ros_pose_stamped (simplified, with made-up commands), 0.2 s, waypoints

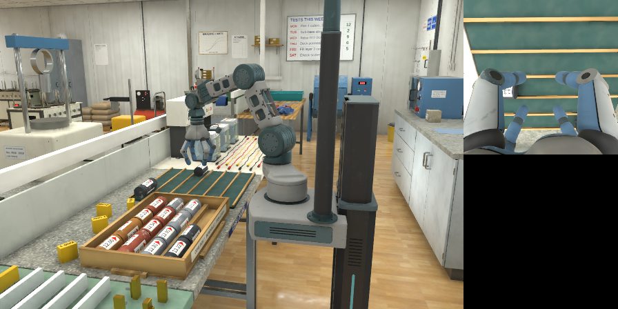R 474 -303 111, -2 1 -100, 72 69 -1, 79, tips 0 -49 157, 49 0 158, 0 49 157, -49 0 157. Base. Camera -46 1262 537, 22 -94 -24, -97 -23 -1
pose: {position: {x: 0.4742, y: -0.3034, z: 0.1108}, orientation: {x: -0.392, y: -0.920, z: 0.002, w: 0.012}}
gripper: {position: 0.0788}
thumb: {thumb_x: 0.0000, thumb_y: -0.0490, thumb_z: 0.1574}
index: {index_x: 0.0494, index_y: 0.0000, index_z: 0.1578}
middle: {middle_x: 0.0000, middle_y: 0.0488, middle_z: 0.1569}
ring: {ring_x: -0.0485, ring_y: 0.0000, ring_z: 0.1569}
base: {forward: 0.0000, left: 0.0000, turn_left: 0.000}

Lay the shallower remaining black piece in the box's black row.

pose: {position: {x: 0.4888, y: -0.3565, z: 0.1097}, orientation: {x: -0.392, y: -0.920, z: 0.004, w: 0.004}}
gripper: {position: 0.0792}
thumb: {thumb_x: 0.0000, thumb_y: -0.0483, thumb_z: 0.1573}
index: {index_x: 0.0494, index_y: 0.0000, index_z: 0.1579}
middle: {middle_x: 0.0000, middle_y: 0.0496, middle_z: 0.1569}
ring: {ring_x: -0.0489, ring_y: 0.0000, ring_z: 0.1570}
